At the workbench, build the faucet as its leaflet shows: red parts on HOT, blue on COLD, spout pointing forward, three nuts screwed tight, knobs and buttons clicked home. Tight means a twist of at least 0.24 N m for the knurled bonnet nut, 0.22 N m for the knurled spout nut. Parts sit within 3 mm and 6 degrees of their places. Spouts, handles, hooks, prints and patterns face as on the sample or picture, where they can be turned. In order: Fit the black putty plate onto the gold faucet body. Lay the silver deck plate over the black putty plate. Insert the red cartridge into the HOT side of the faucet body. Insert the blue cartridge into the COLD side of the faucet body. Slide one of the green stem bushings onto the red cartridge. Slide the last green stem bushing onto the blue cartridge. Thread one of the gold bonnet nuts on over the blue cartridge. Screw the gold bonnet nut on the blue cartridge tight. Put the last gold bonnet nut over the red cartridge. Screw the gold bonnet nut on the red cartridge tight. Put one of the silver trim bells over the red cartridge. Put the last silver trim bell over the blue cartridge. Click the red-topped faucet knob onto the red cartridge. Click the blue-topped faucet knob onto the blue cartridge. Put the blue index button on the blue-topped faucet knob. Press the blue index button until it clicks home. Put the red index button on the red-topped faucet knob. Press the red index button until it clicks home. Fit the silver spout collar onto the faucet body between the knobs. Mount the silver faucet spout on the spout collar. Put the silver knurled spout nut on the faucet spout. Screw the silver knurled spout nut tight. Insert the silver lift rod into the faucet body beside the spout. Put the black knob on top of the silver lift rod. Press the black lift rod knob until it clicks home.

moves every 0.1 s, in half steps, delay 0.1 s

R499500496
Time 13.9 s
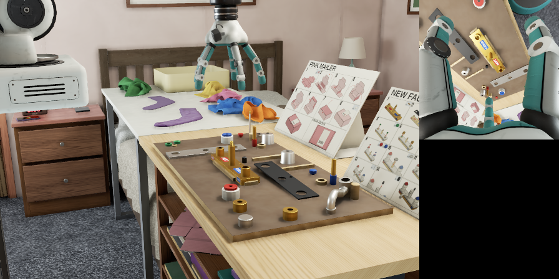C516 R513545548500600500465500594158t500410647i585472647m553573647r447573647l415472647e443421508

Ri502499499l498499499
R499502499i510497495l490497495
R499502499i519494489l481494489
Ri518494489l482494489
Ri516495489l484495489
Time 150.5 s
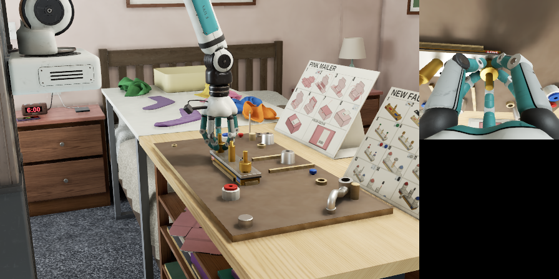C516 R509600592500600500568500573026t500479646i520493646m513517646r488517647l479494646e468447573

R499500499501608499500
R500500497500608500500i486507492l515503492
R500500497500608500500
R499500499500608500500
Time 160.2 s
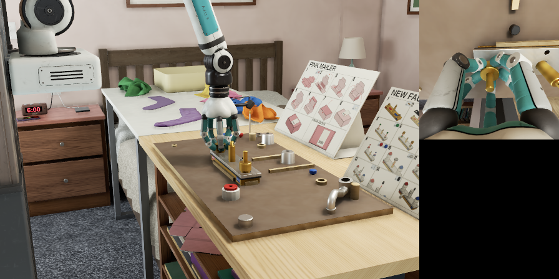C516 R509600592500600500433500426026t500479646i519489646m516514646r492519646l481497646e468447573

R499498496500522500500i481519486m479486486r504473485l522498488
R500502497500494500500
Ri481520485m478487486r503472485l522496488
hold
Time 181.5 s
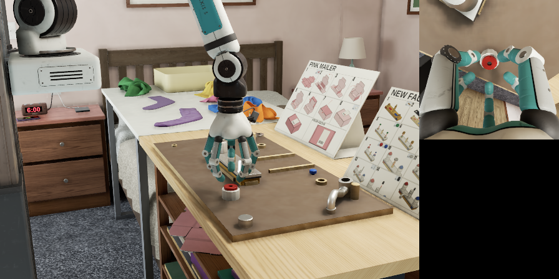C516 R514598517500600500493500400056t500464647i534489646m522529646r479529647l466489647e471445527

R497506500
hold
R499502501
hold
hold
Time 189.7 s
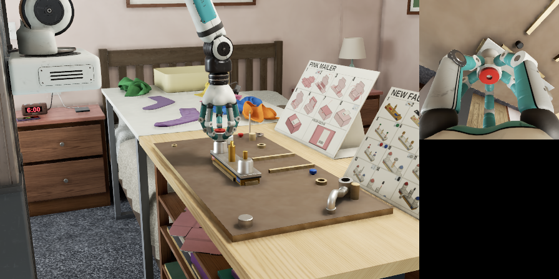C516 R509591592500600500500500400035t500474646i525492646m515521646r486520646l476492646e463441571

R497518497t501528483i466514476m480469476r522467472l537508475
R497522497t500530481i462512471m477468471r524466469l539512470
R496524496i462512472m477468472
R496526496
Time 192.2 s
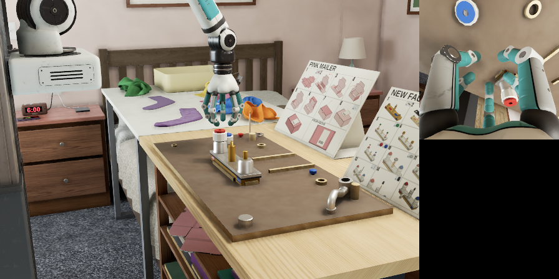C516 R513590626500600499502499400056t500464646i534489647m521529646r479529647l466489646e462451589

R511540579503498500500
R509536567
R507530544
R501520524
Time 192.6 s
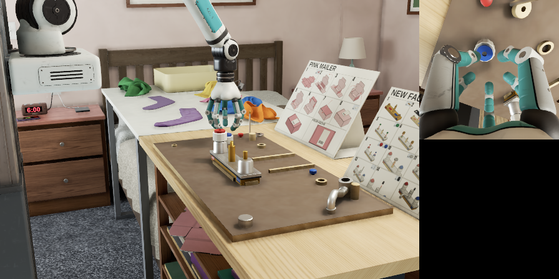C516 R516598642500600500503500400056t500464646i534489647m521529646r479529647l466489646e464462597

R500510508
hold
hold
hold
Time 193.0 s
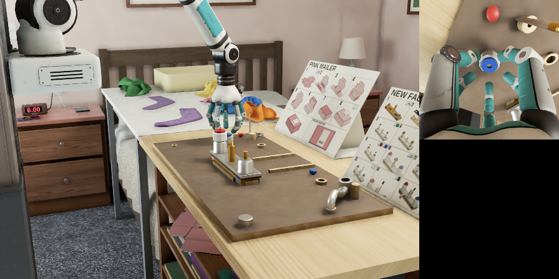C516 R516599644500600500503500400056t500464646i534489647m521529646r479529647l466489646e464463597

R500510497
R500520497
R500528497
R500528497
R499528499
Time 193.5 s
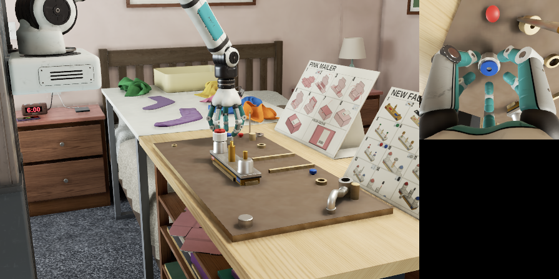C516 R516604644500600500503500400056t500464646i534489647m521529646r479529647l466489646e465467598

R499524499
hold
hold
R500500497
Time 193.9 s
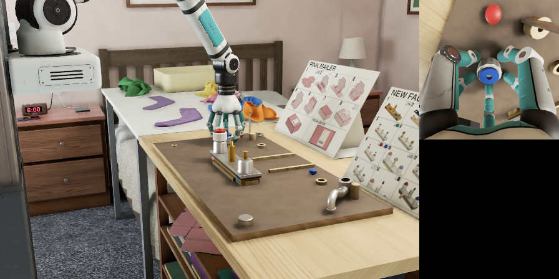C516 R516608645500600500503500400056t500464646i534489647m521529646r479529647l466489646e466469599

hold
Rt500501500i498501499m500499500r502498499l501500500
Rt500504500i495502499m498496500r504495499l505501500
Ri495502500r503495500
Rt500504500i496501500m497497500r503496500l505501500
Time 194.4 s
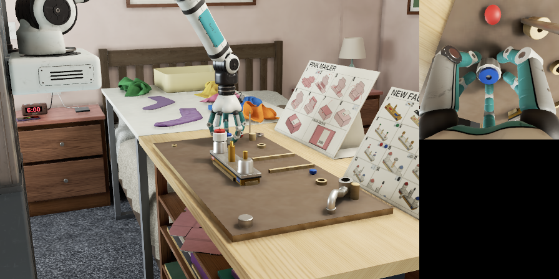C516 R516608644500600500503500400048t500468646i530491646m519526646r482525647l470490647e466469599

Rt500504500i496501500m497497500r502496500l505502500
Rt500504500i495501500m497497500r503496500l505502500
Rt500504500m498496500r503496500l505502500
Rt500504500i496501500m498496500r503496500l505502500
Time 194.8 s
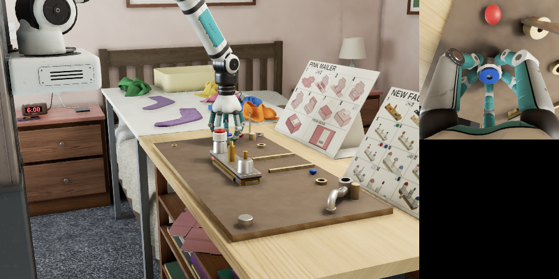C516 R516608644500600500503500400041t500471646i527491647m517524647r484522647l474491647e466469599

Rt500499500i499500499m500499500r501499499l501501499
Rt500511495i483506491m490487492r510486491l517505491
Rt500522488i469511480m481474481r519474480l531510480
Rt500530481i460514469m475467470r524467470l540513469
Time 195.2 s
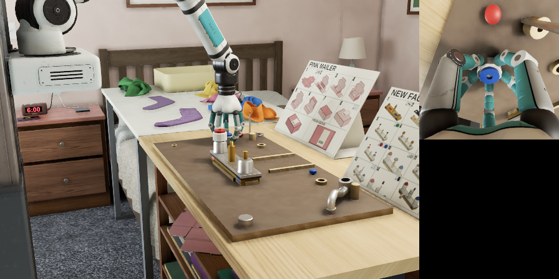C516 R516608644500600500503500400037t500473646i525491646m516522646r485520646l476492646e466469599

Rt500528482i461513470m477468472r523468471l539512470
R499490499500498500500i461513471
R499476496t500527483
R499452490l539510471
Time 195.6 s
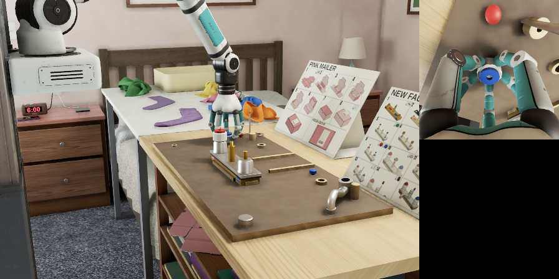C516 R516605644500600500504500400035t500474645i525491645m515522645r485520645l476493646e465467599

R500432480
R502420459
R503422435500498500500
R505436414
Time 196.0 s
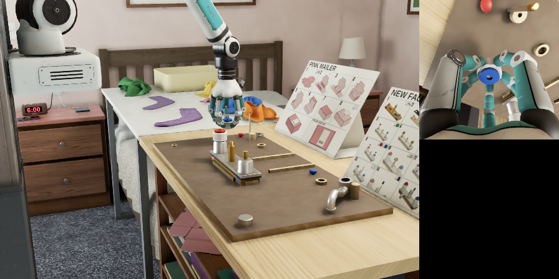C516 R517590637500600500504500400035t500474645i525491645m515522645r485520645l476493646e462454591

R507454401
R508472394i462514471
R509484390499498501500
R507490387
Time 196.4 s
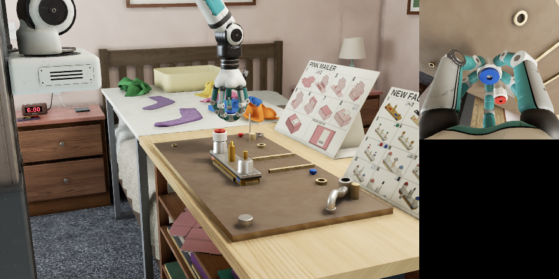C516 R519583615500600501505501400035t500474645i525492645m515522645r485520645l476493646e462444579

R507492387499498499500
R507494387499498499500
R507494390
R507494390500498500500
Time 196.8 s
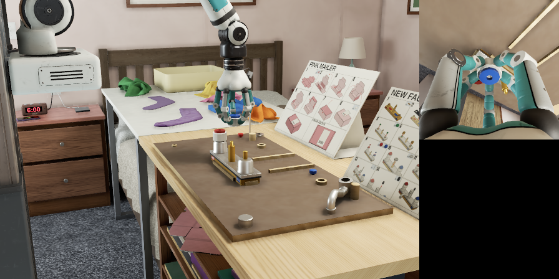C516 R521581591500600500506500400035t500474645i525492645m515522645r485520645l476493646e463439567

R507494387l539509470
R507496387
R508496388
R508500388499498501500
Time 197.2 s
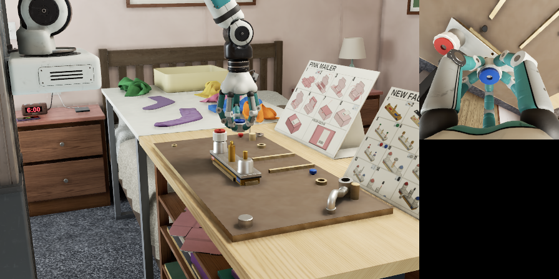C516 R523580568500600501507501400035t500474645i525492645m515522645r485520645l476493646e463436555

R508504391
R505510402
R504518421499498499500
R502522451
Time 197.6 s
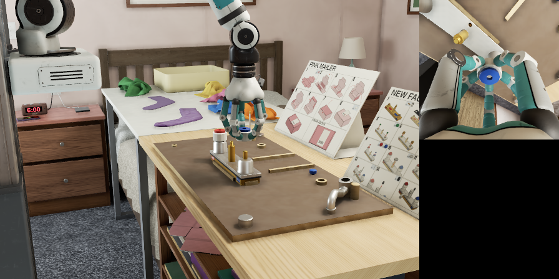C516 R525582547500600501509501400035t500474645i525492645m515522645r485520645l476493646e466437545

R502520476
R500512492
hold
hold
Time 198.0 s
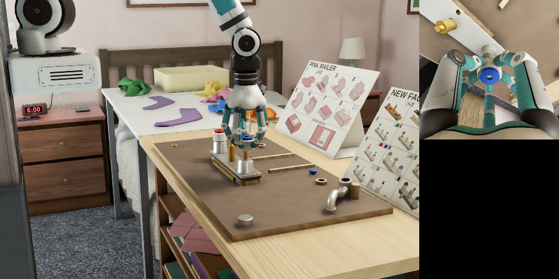C516 R525584544500600500509500400035t500474645i525492645m515522645r485520645l476493646e467439544

hold
Ri462515472m479467473r522468472
hold
hold
R497500503
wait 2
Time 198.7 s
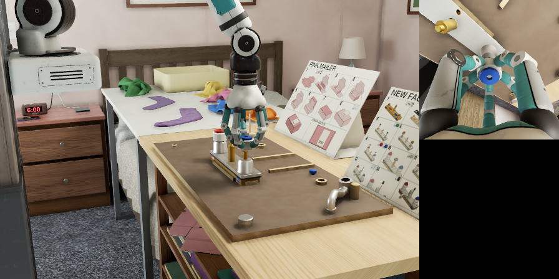C516 R525584544500600500509500400035t500474645i525492645m515522645r485520645l476493646e467438544

R499502499m479467472l540508470
hold
R499502499
R496504499
R496508499
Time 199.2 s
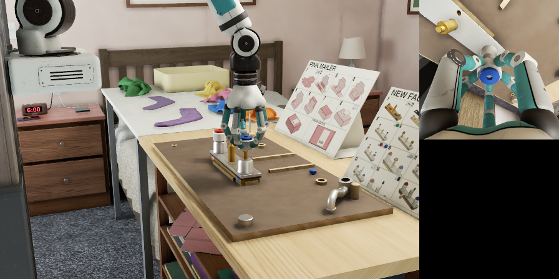C516 R525585544500600500509500400035t500474645i525492646m515522645r485520645l476492646e467439544

R497512500
R500512500
R499512499
R499508499
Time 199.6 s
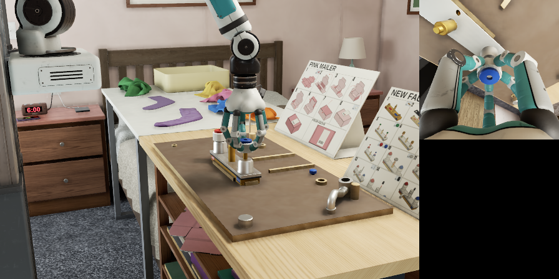C516 R525587544500600500509500400035t500474645i525492645m515522645r485520645l476492646e469440544

R499506499
hold
hold
R499506499
R499512499
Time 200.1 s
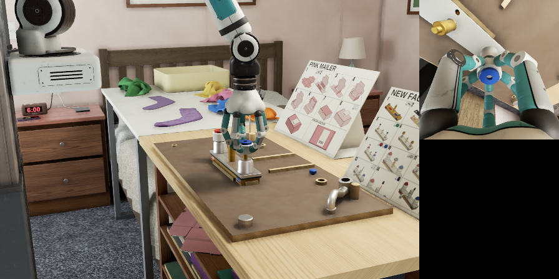C516 R525588544500600500509500400035t500474645i525492646m515522645r485520645l476492646e469441544

R499518499
R499518499
R499514499
R497512500
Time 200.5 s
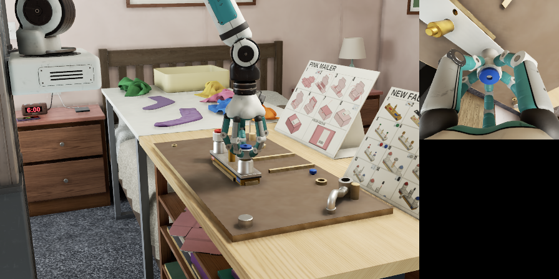C516 R525591544500600500509500400035t500474645i525492645m515522645r485520645l476492646e471443544

R497512500m480466472r523468472
R497514500
R497518500
R497522500
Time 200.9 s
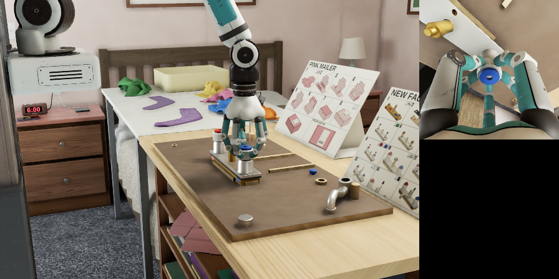C516 R525591544501600500509500400035t500474645i525492645m515522645r485520645l476492646e471443544

R496526499i462512472m478468473l538512471
R496526499
R497526500
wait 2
R496514499t500514493i479507489m487482489r513482489l522506489
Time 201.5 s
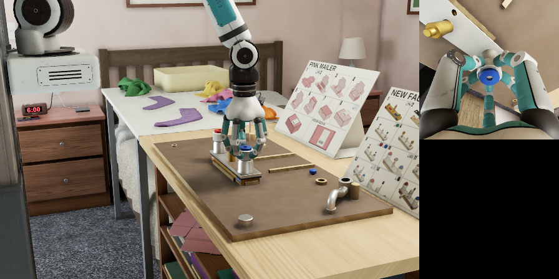C516 R525592544501600500509500400035t500475645i524492645m515522645r485520645l476493645e472443544

R496502499t500500501i499500500m500499500r500499500l501500500
R497500500t500499500i499500500m500501500r499500500l499500500
R497500500i500500499
R496500499t500500499i500500499m500500499r500500499
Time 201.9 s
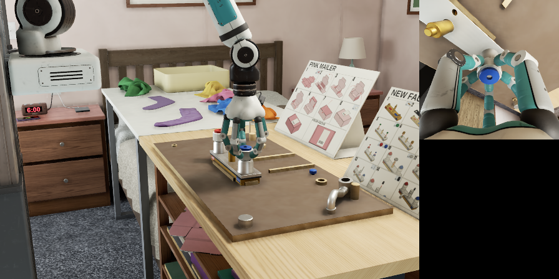C516 R525591544500600500509500400040t500472646i526491646m516524646r484522646l474492646e471443544

R496496499t500500499i500500499l500500499
R497488500t500496500i504499500m502503500r498503500l496499500
R500476500t500493500i506498500m504504500r496507500l492497500
R507458501t500493501i507498501m505505501r495507501
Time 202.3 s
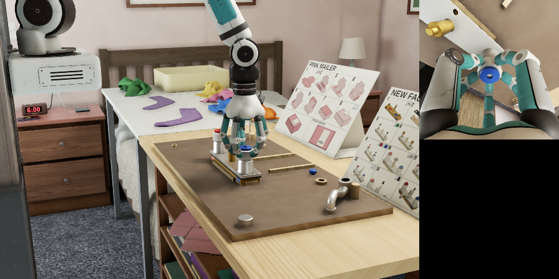C516 R524589544500600500509500400044t500470645i529490646m517525646r483523646l472492646e469441544

R521448504t500496501i504499501m503503501r497504501l496498501
R554466512t500499501
R580494519
R592520522
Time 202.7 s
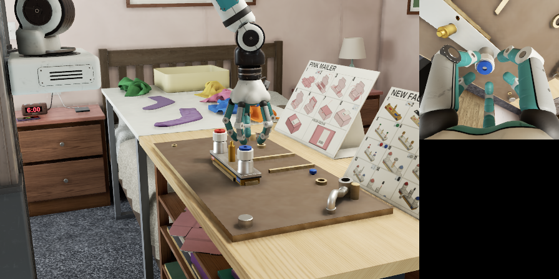C516 R532581546500600500509500400055t500465646i534489647m521529647r479529647l466490647e470441545

R592532522500502500500
R589540519
R586544519
R585548521
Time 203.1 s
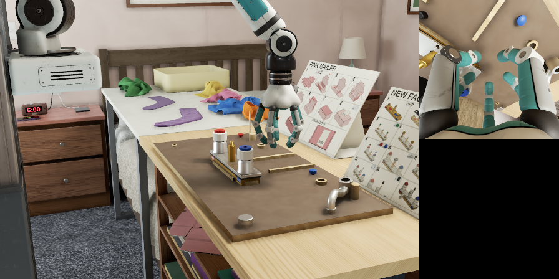C516 R552588551499600500508500400055t500465646i534489647m521529647r479529647l467490647e481457548

R580550519
R569552516
R555550513500502497500
R532540507
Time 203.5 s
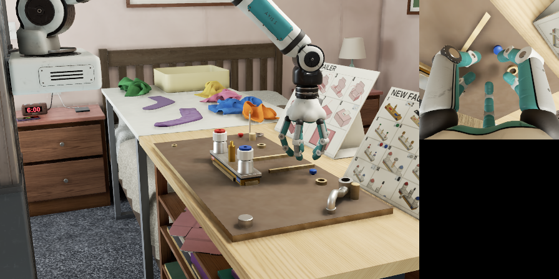C516 R569599555499600500508500400055t500465646i534489647m521529647r479529647l467490647e489476550

R514528503
hold
R500504500
hold
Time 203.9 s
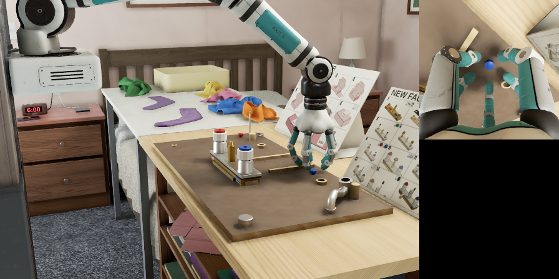C516 R572603556500600500507500400055t500465646i534489647m521529647r479529647l467490647e490480550

hold
R499512499t500501500i498501500m499499500r501499500l502500500
R499522499t500505500i495502500m497496500r503496500l506501500
R499528499
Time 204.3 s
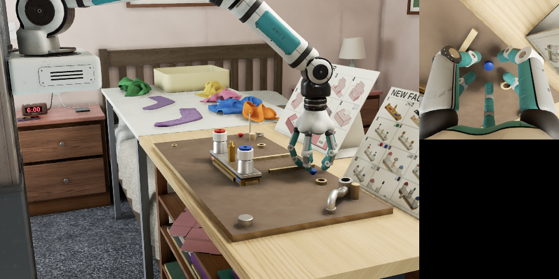C516 R572606556500600500507500400050t500467646i531490647m519527647r480527647l470490647e491482550

R499526499t500505500i495502500m497496500r503496500l505502500
Rt500503499i495501498m497496498r503496498l505502498
Rt500512495i482506492m489485492r511485492l518506491
R496502499t500501500i499500500m499499500r501499500l501500500
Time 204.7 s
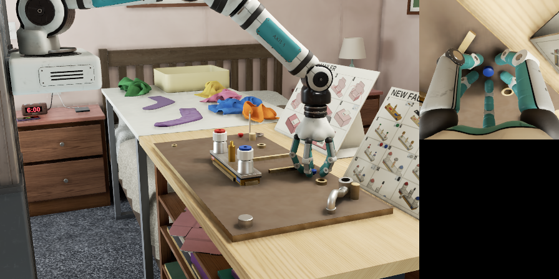C516 R572609556500600500507500400036t500473645i524492645m515521644r485521645l477493645e491485550

Rt500506498i491503497m495493497r506493497l509503497
Rt500495503i506498504m504506504r496505504l493498504
Rt500500502i501500503m501501503r499501503l499500503
Rt500501502i501500503m501501503r499501503l499500503
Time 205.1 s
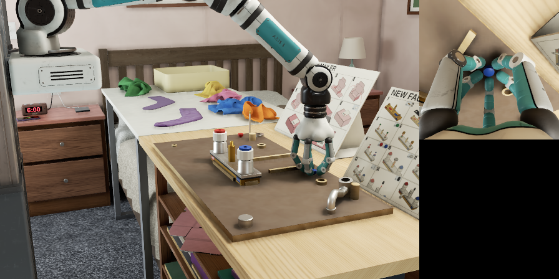C516 R572609556500600500507500400034t500474646i522493646m514520645r486519646l479493645e491485550

Rt500504501i497501501m499498501r502498501l502501501
Rt500505500i495501500m497496500r503496500l505502500
Rt500505500i495502500m497496500r503496500l505502500
Rt500505500i495502500m497496500r503496500l505501500
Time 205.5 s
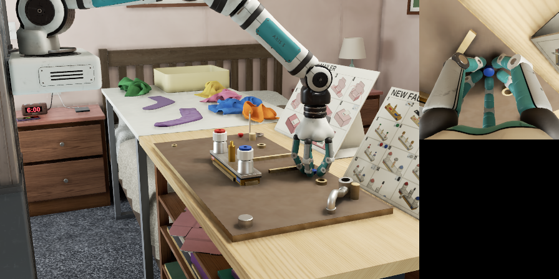C516 R572609556500600500507500400025t500479647i519494647m512517647r488517647l482494647e491485550

Rt500505500i495502500m497496500r503495500l506501500
Rt500505500i494502500m497496500r503495500l506501500
Rt500505500i499500500m497495500r503495500l501500500
Rt500500499i499500499m498497500r501499500l500500499
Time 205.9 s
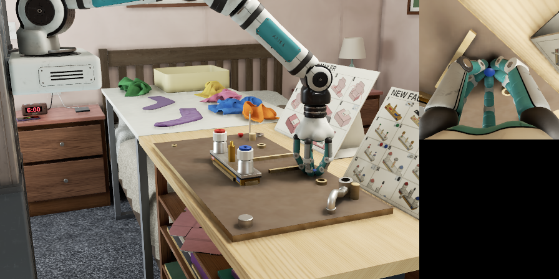C516 R572609556501600500507500400017t500484648i516495648m510514648r490513648l485495648e491484550

Rt500504497i492502496m497495497r504495496l508502496
R497502500
R497492500m497496497
R496480499
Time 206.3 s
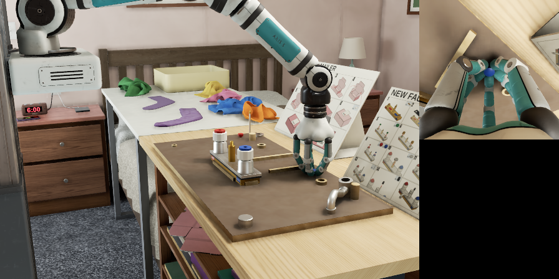C516 R572608556500600500507500400016t500484647i516495648m509513647r491512647l486495648e491484550

R487462496
R475448494501500501500
R453438490
R434438484
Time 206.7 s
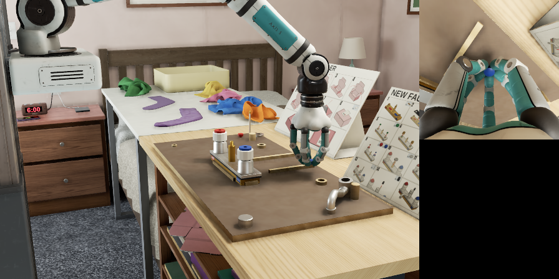C516 R567598555500600500507500400016t500484647i516496648m509513647r491512647l486495648e488471549

R421444480
R414450478499498501500
R411458478
R408462478
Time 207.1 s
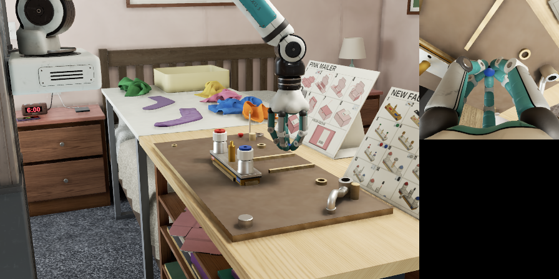C516 R549587550500600500508500400016t500484647i516496648m509513647r491512647l486495648e478452547

R407466477
R410472477
R420484481
R434496484
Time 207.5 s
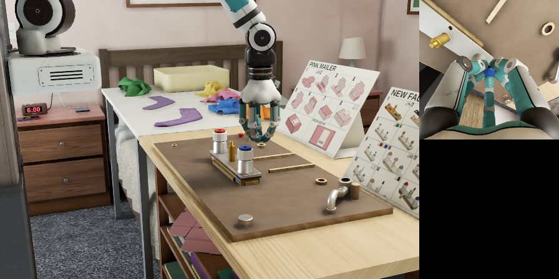C516 R529581545500600500508500400016t500484647i515496648m509513647r491512647l486495648e468439545

R459508490500498500500
R479516496i492501496m497496497r502496498
R492512497
hold
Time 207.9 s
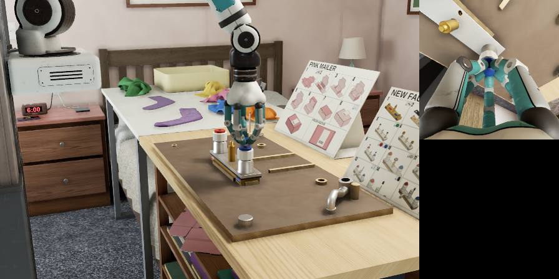C516 R525583544500600500509500400016t500484647i515495648m509513647r491512647l485495648e466438544

hold
hold
R497504500
R497510500
R497514500
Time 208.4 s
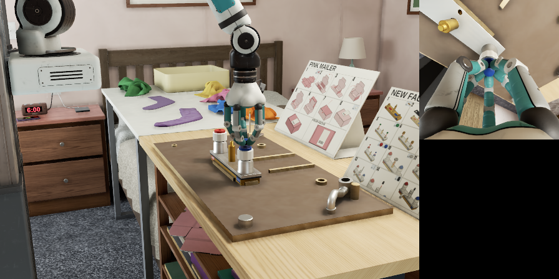C516 R525584544500600500509500400016t500484647i515495647m509513647r491512647l485495648e467438544

R500512500
R499508499
hold
hold
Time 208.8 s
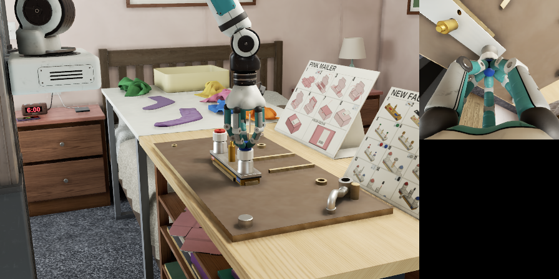C516 R525585544500600500509500400016t500484647i515495647m509513647r491512647l485495648e467439544

R499502499
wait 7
Rt500504499i493501497l507501497
Rt500502499i497501498m499498499r501498499l504500498
Rt500500499i500499500m500501500r500501500l500501500
Rt500499500i501500500l499500500
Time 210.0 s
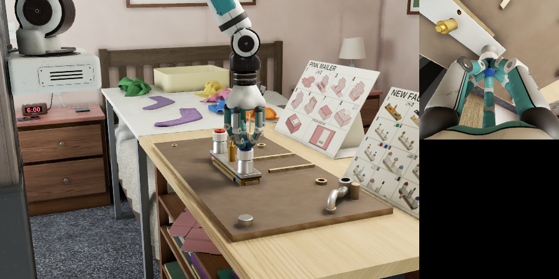C516 R525585544500600500509500400016t500483647i516495648m509513647r490512647l485495648e467439544

Rt500499500m500501500r499501500
Rt500499500i501499500m501501500l498499500
Rt500498500i501499500r499501500l498499500
Rt500495500i505498499m503504500r497505500l493498500
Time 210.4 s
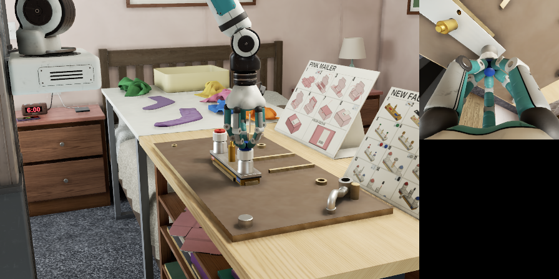C516 R525585544500600500509500400019t500482647i517495648m510515647r490514647l484495647e467439544

Rt500495500i506498499r497505500l490497500
R499500499i504498500l491497500
Ri502499500l497499500
Rl501500500
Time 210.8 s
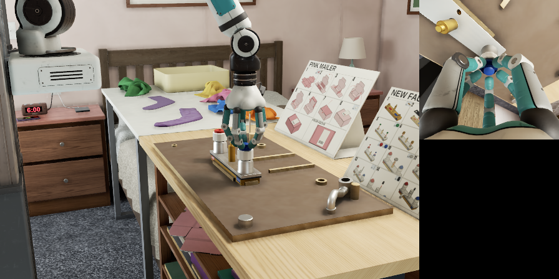C516 R525585544500600500509500400029t500477647i522493647m513518647r487518647l476492647e467439544

hold
R497498500
R499492501
R499486501
R499484499
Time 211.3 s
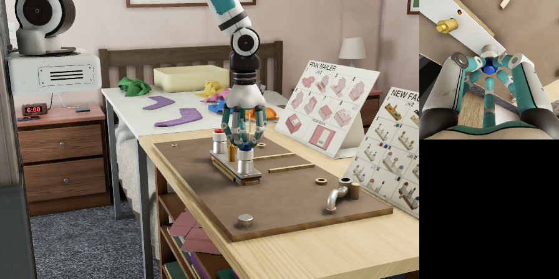C516 R525583544500600500509500400030t500477647i522493647m513518647r487519647l478493647e466438544

R499488499
hold
hold
Rt500501500i499500500m499499500r501499500l501501500
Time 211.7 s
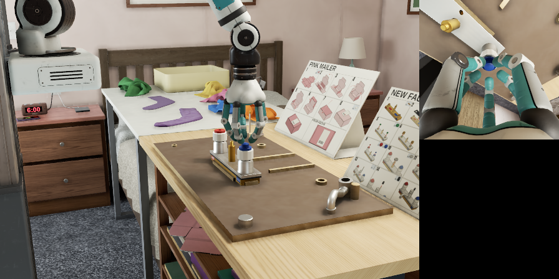C516 R525581544500600500509500400030t500477647i522493647m513518647r487519647l478493647e465437544

Rt500504500i496501500m497496500r503496500l505502500
Rt500505500i495502500m497495500r504495500l506502500
Rt500505500i494502500m497495500r504495500l506502500
Rt500505500i494502499m496495499r504494499l506502499
Rt500505500i494502499m496495499r504494499l506502499
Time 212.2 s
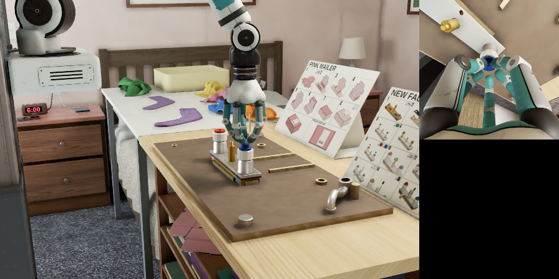C516 R525581544500600500509500400019t500482647i517494647m510514647r490514647l483495647e465437544

Rt500505500i494502500m496495500l506502500
Rt500505500r502497500l505501500
Rt500505498i494502497m496495497r504494497l506502497
Rt500514492i481506487m488483487r513483487l519506487
